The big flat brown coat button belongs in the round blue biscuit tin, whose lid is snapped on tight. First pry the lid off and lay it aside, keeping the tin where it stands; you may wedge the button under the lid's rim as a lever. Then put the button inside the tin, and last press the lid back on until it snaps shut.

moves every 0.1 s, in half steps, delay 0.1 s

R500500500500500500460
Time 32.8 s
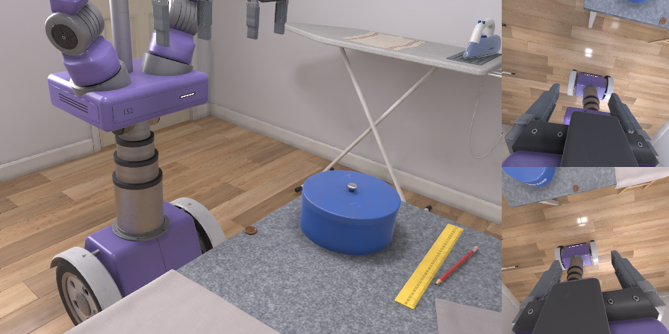C526 R470550476500600500434500425094e409485518 L513557543500600500434500425094e482484609

R508504498499500498460
R522512494497500495460
R547528489492498491500
R572542484488498486460
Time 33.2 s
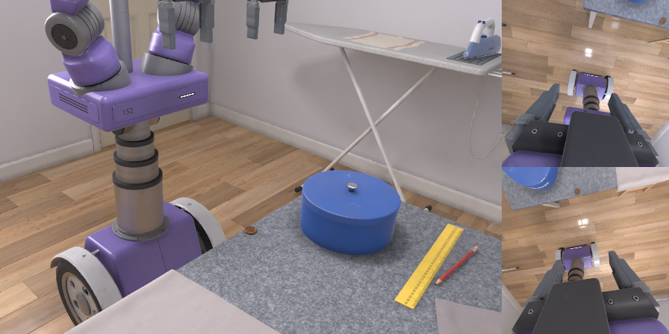C526 R474551475502600498434500425078e410486518 L513557543500600500434500425094e482484609

R589552479486498483500
R597556476485496481500
R599556475485496478500
R599556475485496478500
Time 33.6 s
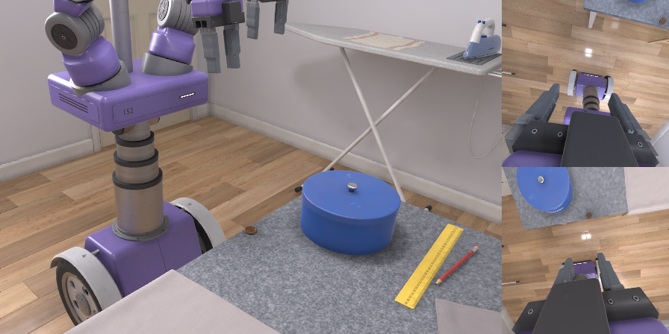C526 R493563471514598488436500423046e420490516 L513557543500600500434500425094e482484609

R599556475484498479500
R599556475483498478500
R599556475483496478500
R599554475484496479500
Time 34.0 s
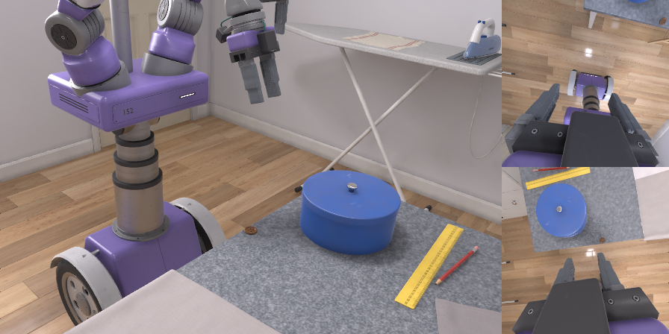C526 R514575465530593478438501422046e433498514 L513557543500600500434500425094e482484609

R600556477484496479500
R600556477483496478500
R596558475483498478500
R593562474483498478500
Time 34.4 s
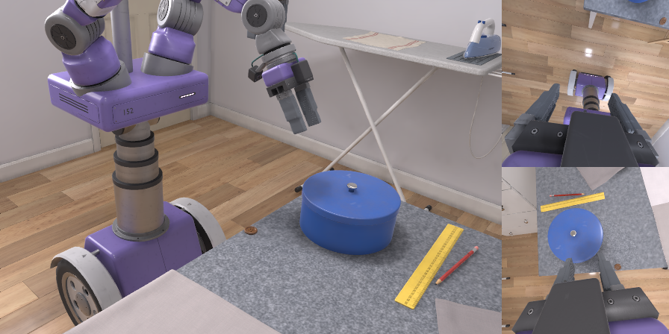C526 R536588460543584468440501420046e447510513 L513557543500600500434500425094e482484609

R586566476484496479500
R576568475485496481500
R556558477488498484500
R535544485490498487500
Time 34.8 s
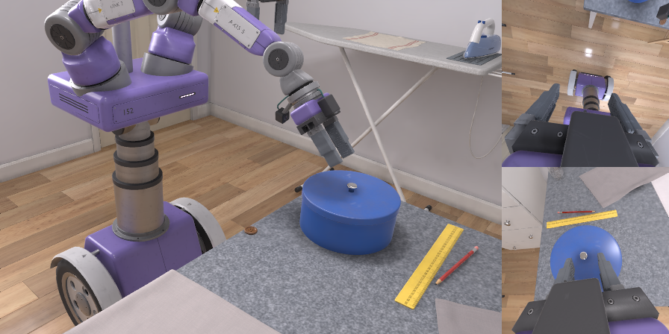C526 R553602455555574461442500419046e458530512 L513557543500600500434500425094e482484609

R516524491
R505508497498500497500
R502500499
hold
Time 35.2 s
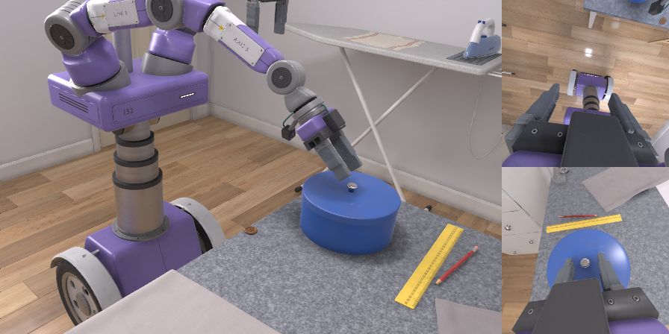C526 R556606454559570459442500418046e461538512 L513557543500600500434500425094e482484609

hold
R500502500
R506514499
R510526497
R512534497
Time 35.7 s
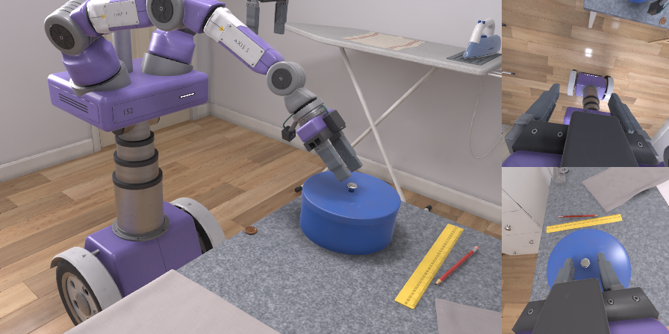C526 R557608454559570458442500418046e461539512 L513557543500600500434500425094e482484609

R512530497
R506518499
R502506499
hold
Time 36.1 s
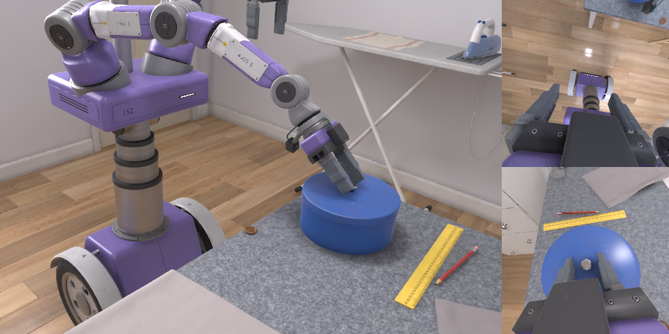C526 R559614453558570459442500418046e463547511 L513557543500600500434500425094e482484609

R500500500500500500460
R500500500500500500460
R500498500500500500460
hold
R500500500
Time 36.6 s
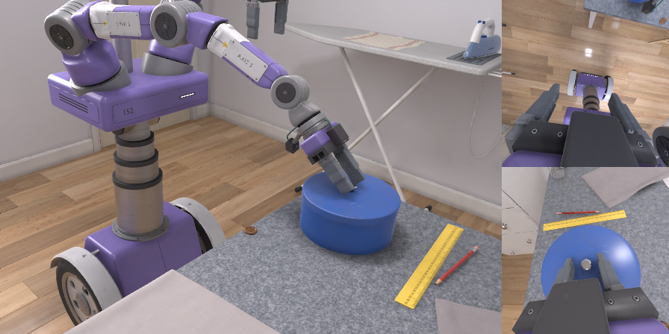C526 R559614453559570459442500419039e463547511 L513557543500600500434500425094e482484609

R500500500500500500469
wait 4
R500498500
R500496500
R500492500
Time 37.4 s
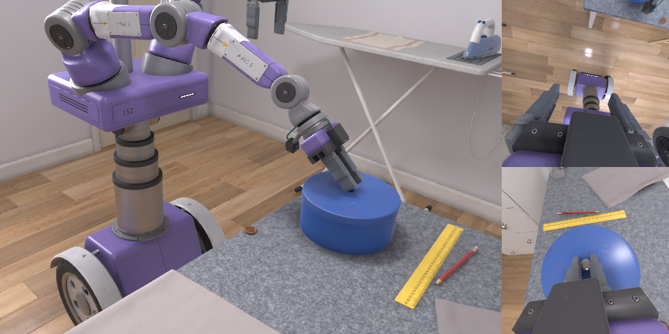C526 R559613453559570459442500418020e463547511 L513557543500600500434500425094e482484609

R500484500
R500480500
R502474499
R501474502
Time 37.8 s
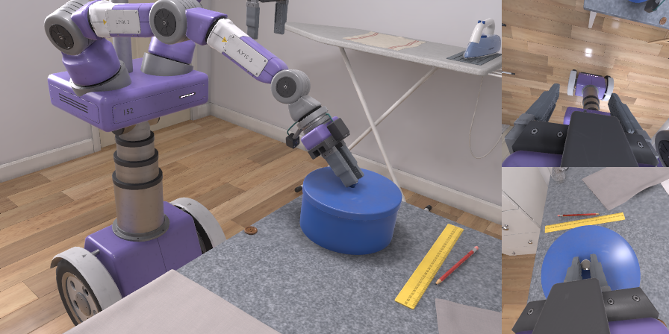C526 R559609453559570459442500419020e462544511 L513557543500600500434500425094e482484609

R500482500
hold
R500500500
hold
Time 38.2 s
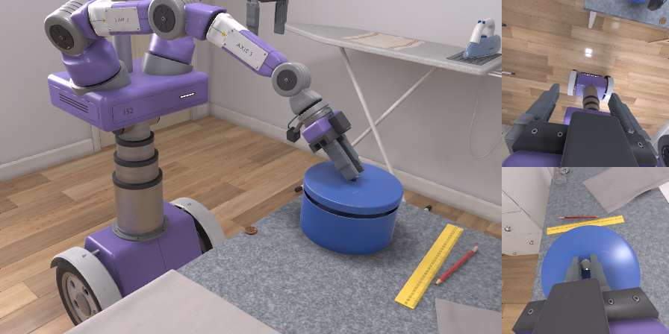C526 R559607453559570459442500418020e462543511 L513557543500600500434500425094e482484609

R497498499
R489496488
R478494474
R457492453
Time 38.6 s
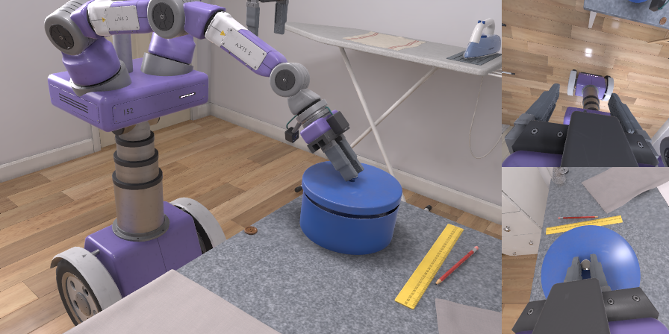C526 R557607451559570458442500418020e462542511 L513557543500600500434500425094e482484609

R440490435
R428490424
R424494419
R424498419
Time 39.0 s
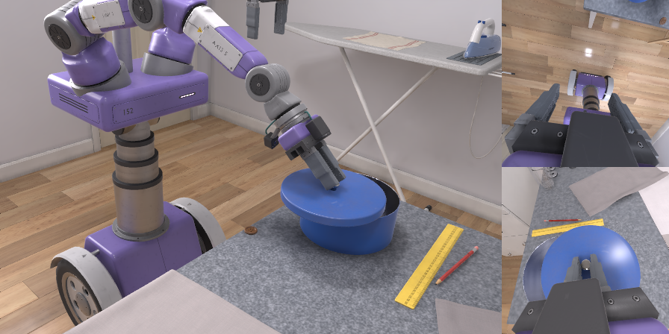C526 R544605437559570459442500418020e454536502 L513557543500600500434500425094e482484609

R424500419
R424504419
R425514421
R434538430
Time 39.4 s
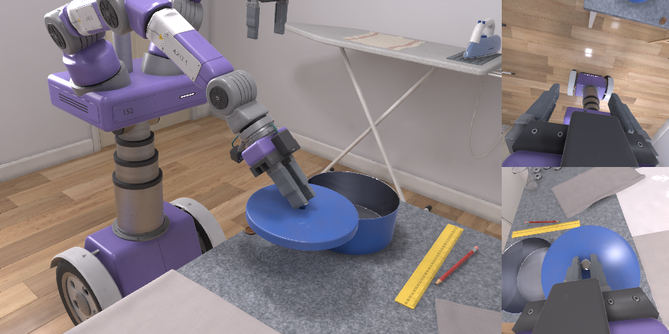C526 R528606420559570459442500418020e441535489 L513557543500600500434500425094e482484609

R447562440
R464580461
R478582478
R490568490
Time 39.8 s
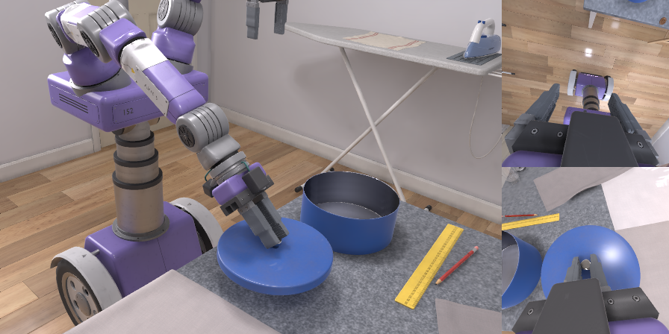C526 R517620408559570459442501418020e433547481 L513557542500600500434500425094e482484609

R494548494
R498534497
R498530497500500500525
R499518498
